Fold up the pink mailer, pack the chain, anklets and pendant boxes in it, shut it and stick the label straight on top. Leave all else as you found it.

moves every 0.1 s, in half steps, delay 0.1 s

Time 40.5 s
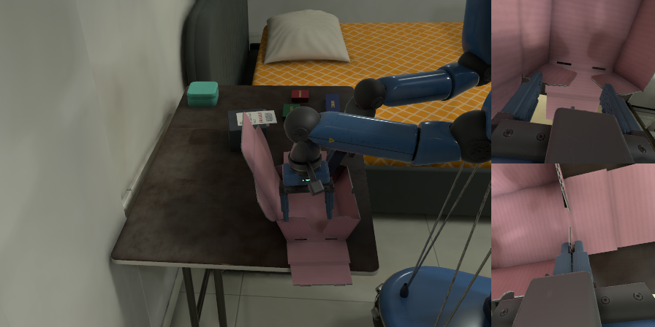C535 R544695519465594501503500600006e640640549 L527688467506600499600494497084e601628449

R484510500500502468500
R484512500500500468500
R486514500500500468500 L510524498
R488514500500502470500
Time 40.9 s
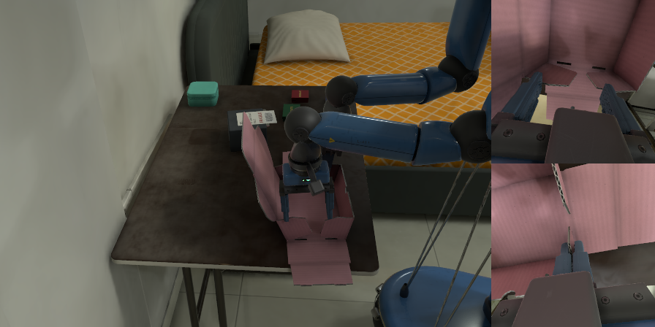C535 R542696519489599500503500600006e626640543 L527688467506600499600494497084e601628449

R492510500500502482500 L516526498500500494500
L524528498500500498500
L528532498500502500500
L526532500500502502500
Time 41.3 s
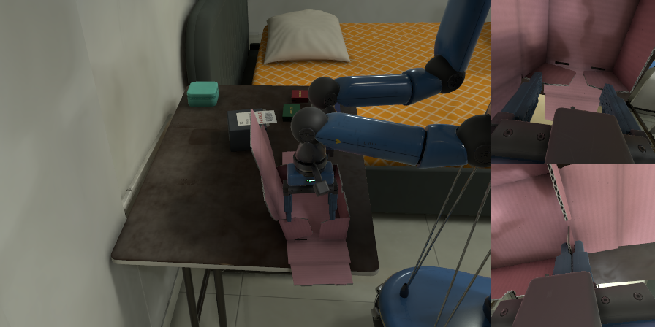C535 R541697519500600500503500600006e617640541 L529689467502600499600498497084e604630448

R496506500 L518532500500500500500
L512530500500500496493
L512532500
L512532502
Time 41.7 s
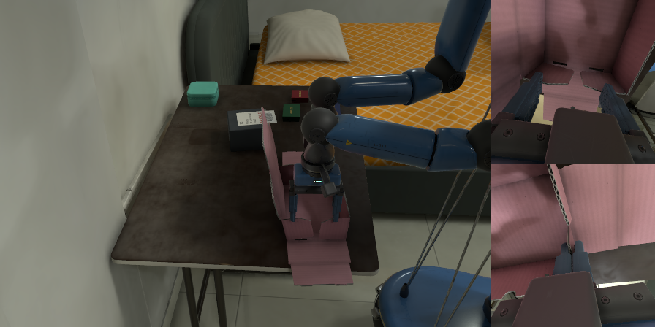C535 R541697519500600500503500600006e617640541 L530690467498600499600502497083e609632447

hold
L508530500
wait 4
R500504500500500498516
hold
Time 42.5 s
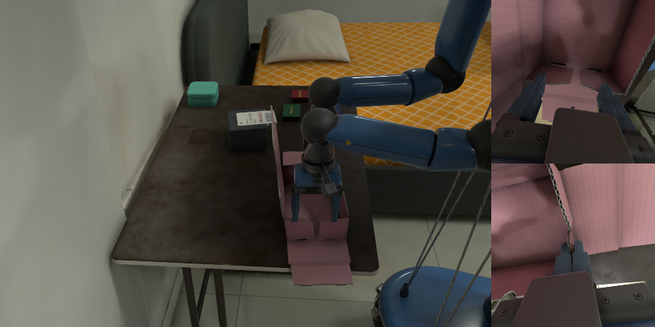C535 R540697519500600500503500600006e617640541 L531690467499600499600501496075e609632447

hold
hold
hold
hold
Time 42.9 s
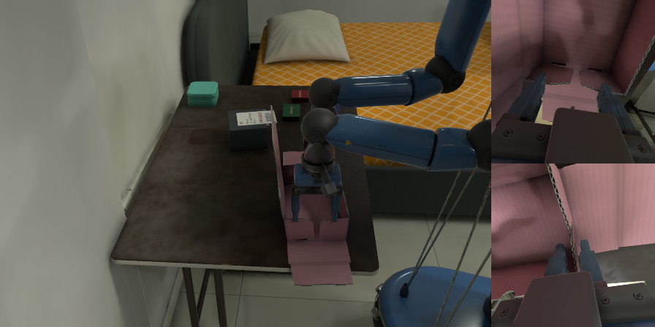C535 R541698519500600500503500600022e617640541 L531690467498600499600502496075e609632447

hold
hold
R492458502500498502500
R486420514500496504478
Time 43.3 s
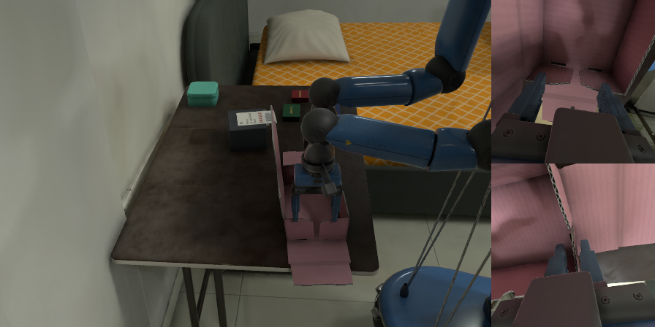C535 R541697519500600500503500600022e617640541 L531690467498600499600502496075e609632447

R482440556500498504500
R478478598
R476496618500500502500
R476504620502500504500
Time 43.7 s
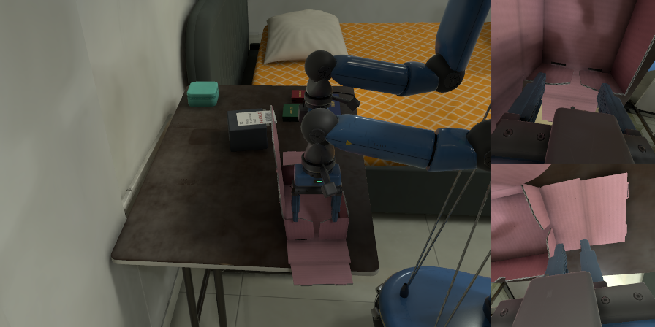C535 R537685534497600499502501600017e617640543 L531690467498600499600502496075e609632447

R480522614
R484540600502500502500
R490546572
R494544544
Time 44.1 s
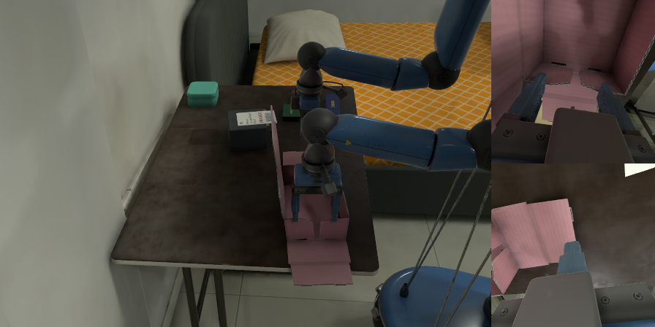C535 R534691557495600499502501600000e615640546 L531690467498600499600502497075e609632447

R496528522
hold
hold
hold
R498532496
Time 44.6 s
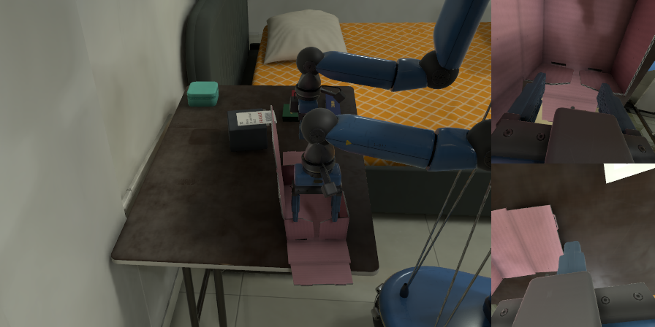C535 R534695561495600500502500600000e615639547 L531690467498600499600502497075e609632447

R498560494
R498554494
R496532492
R498516488
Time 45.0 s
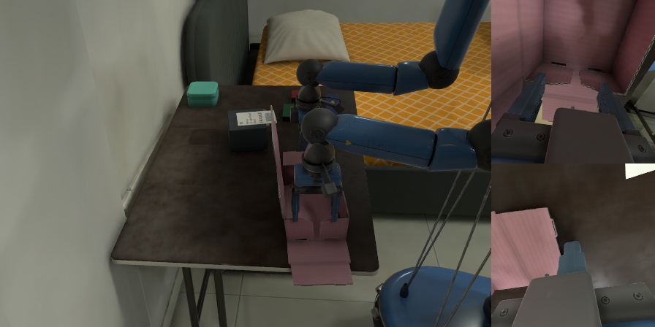C535 R534704560495600500502500600000e615639547 L531690467498600499600502497075e609632447

R498504484
R498492488
R496484494
R496482494
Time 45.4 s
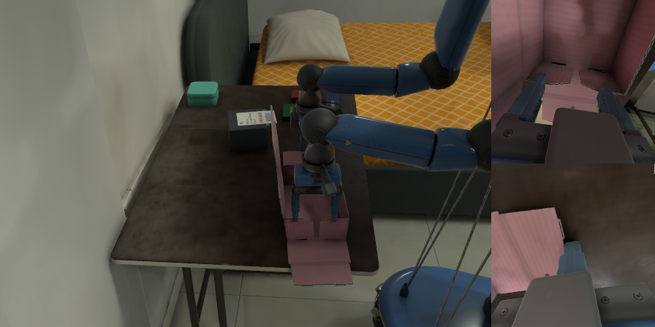C535 R534705558495600500502500600000e615640546 L531690467498600499600502497075e609632447

R496480492
R496480488496500500500
R496480486492500500500
R496482482486500500500
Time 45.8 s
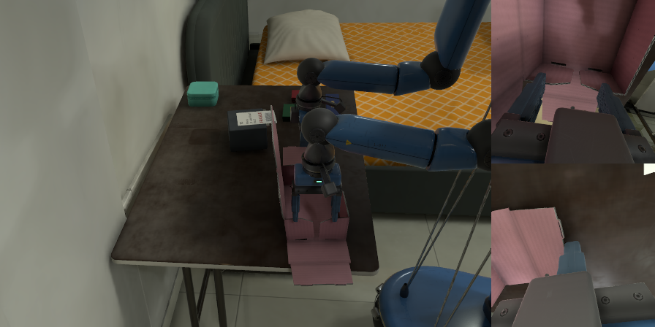C535 R534700556495600499501501600000e616640546 L531690467498600499600502497075e609632447

R496486478482500500512 L508530500502500496500
R496494476474500500500
R496502478466500500526
R496508482464500500500
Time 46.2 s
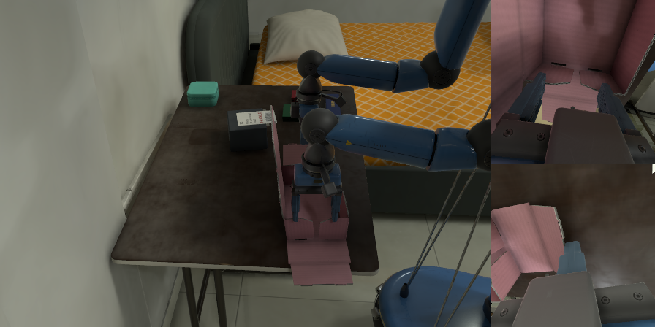C535 R534697552494599486501514599000e615639547 L531690467498600500600502496075e609632447

R496510488466500500540
R496510490468500500500
R498508490470500500530
R498492488478502502500
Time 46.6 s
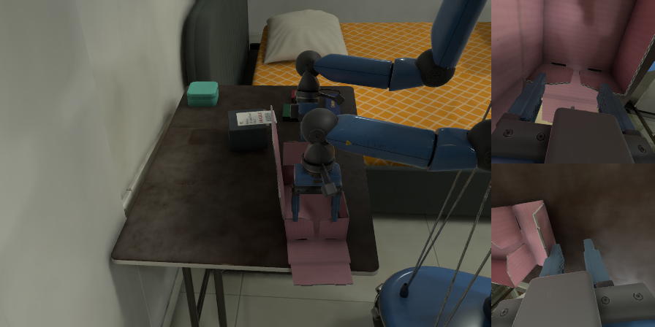C535 R534698550494592461501540592039e613639549 L531690467498600500600502496075e609632447

R498476478486504506512
R496470470494504506500
R496470464498502504500
R496474456
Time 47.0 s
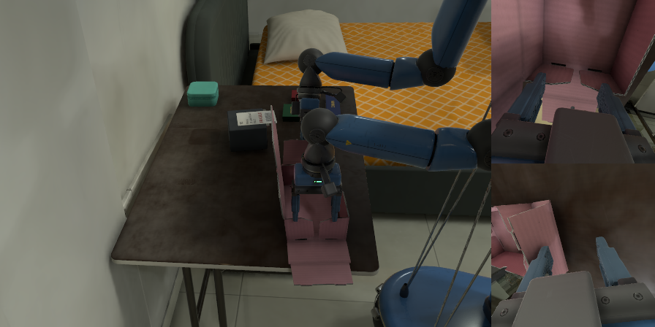C535 R534694546490586450501550587064e615639549 L531690467498600500600502496075e609632447

R496478450
R496484446500500500500
R496490444
R496498442
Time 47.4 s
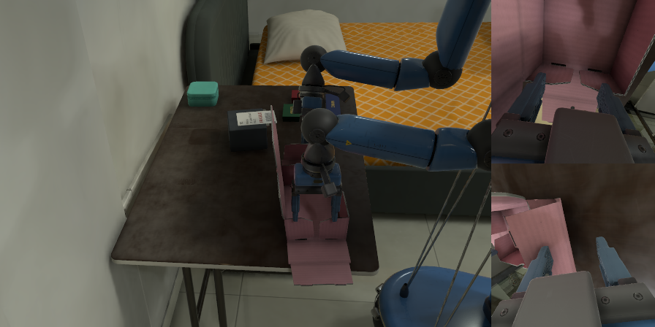C535 R533688535489586450501550587064e617640547 L531690467498600500600502496075e609632447

R496506442
R496510448
R496510454
R496508462
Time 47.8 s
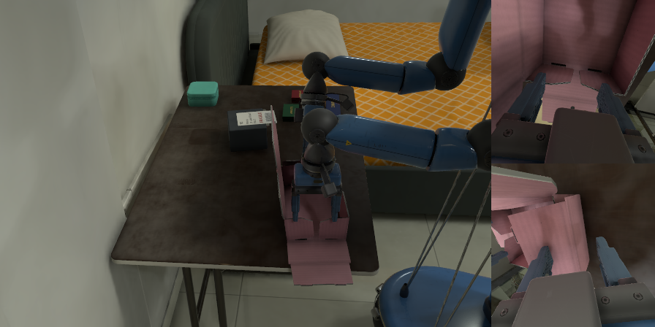C535 R533688523489586450501550587064e619640545 L531690467498600500600502496075e609632447

R496510470
R496512476
R496512480504500500492
R496516486516500500500
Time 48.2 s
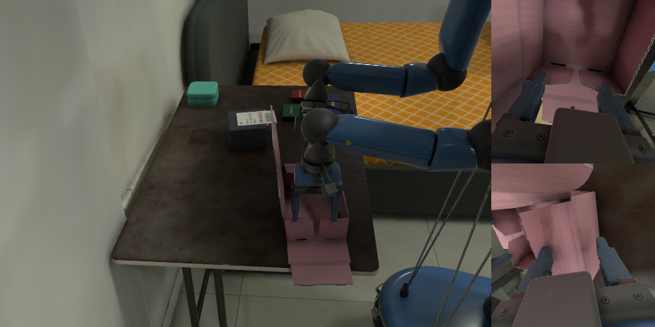C535 R533690516489586450501550587064e619640545 L531690467498600500600502496075e609632447

R498520494528500498489
R498520498534500498500
R498520502534500500490
R496520504532500500500
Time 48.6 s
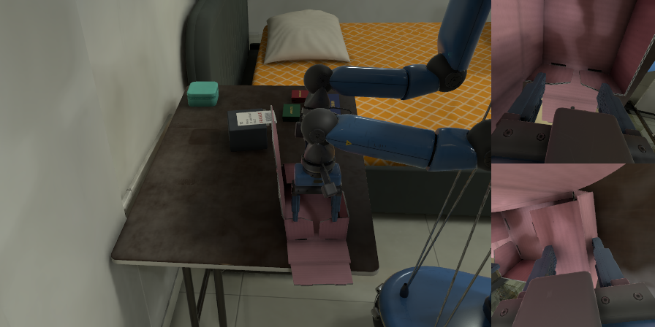C535 R533693515489594467501534594053e618640543 L531690467498600500600502496075e609632447

R496524504530500500497
R496530504528500498500
R498534504524500498500
R498534502520500500500
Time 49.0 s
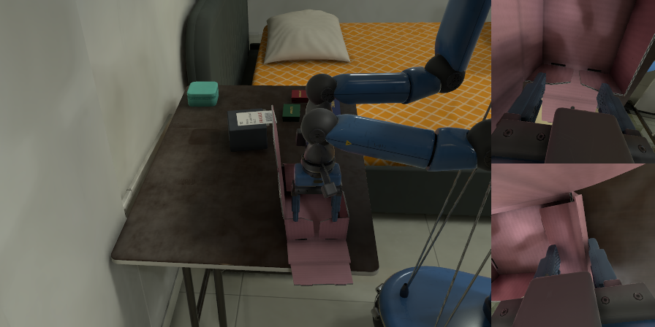C535 R533697516489599489501511599042e616640541 L531690467499600500600501496075e609632447

R496534500514500500500
R496522500508500500500
hold
R498504500500500500497
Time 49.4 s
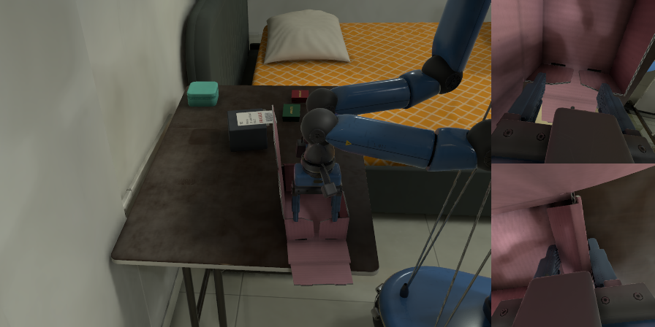C535 R533703516489599500501500600042e615639540 L531690467499600500600501496075e609632447

R498504500500500498509
R498504500500500498490
R496504500500500500509
hold
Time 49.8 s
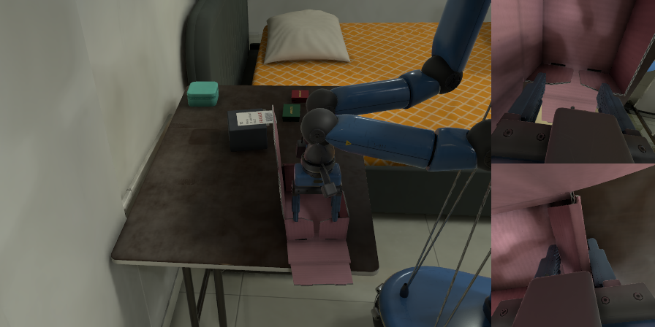C535 R533703516490599500501500600042e615639540 L531690467499600500600501496075e609632447

hold
hold
hold
hold
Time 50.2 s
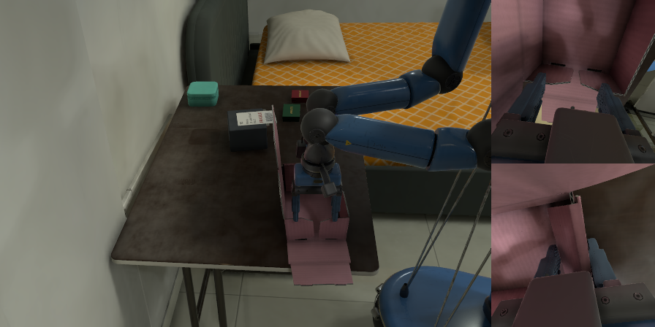C535 R533703516489599500502500600042e615639540 L531690467499600500600501496075e609632447

hold
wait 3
R496504498
hold
hold
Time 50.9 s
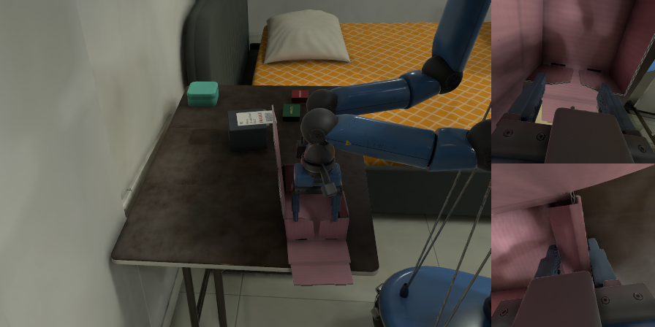C535 R533703516489599500501500600042e615639540 L531690467499600500600501496075e609632447

R496504504500500500490
R496504510500500500490
R498504514502500498460
R498502514502500498460
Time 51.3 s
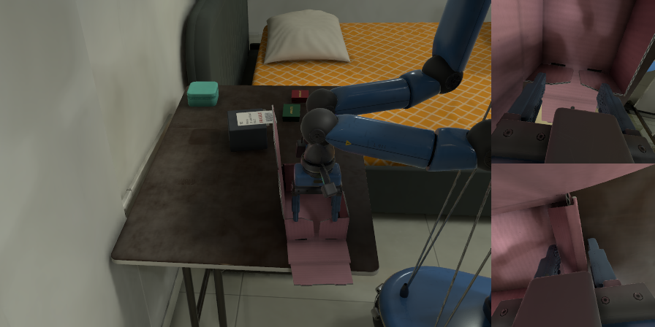C535 R533704517489599500501500600042e615639540 L531690467499600500600501496075e609632447

R496502510500500500460
hold
hold
hold
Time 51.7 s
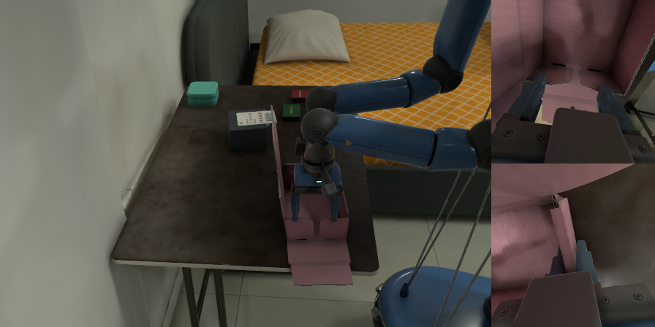C535 R533703519489599499501501600013e616639541 L531690467499600500600501497075e609632447

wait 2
R498506498500500500508
R498506500
R498510500
R498514500
